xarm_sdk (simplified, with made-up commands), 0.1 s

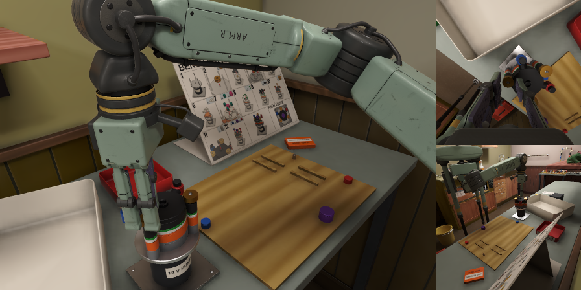R 540 331 965, 0 0 -100, 90 -44 0, 28. Base. Camera 200 349 1237, 83 -31 -47, -36 -93 -2
arm.set_servo_cartesian([539.7, 331.3, 965.0, -179.9, -0.1, 64.0])
arm.set_gripper_position(202)
base.move(0.0, 0.0, 0.0)

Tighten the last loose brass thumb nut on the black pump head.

arm.set_servo_cartesian([539.9, 331.2, 960.5, -179.9, -0.1, 78.7])
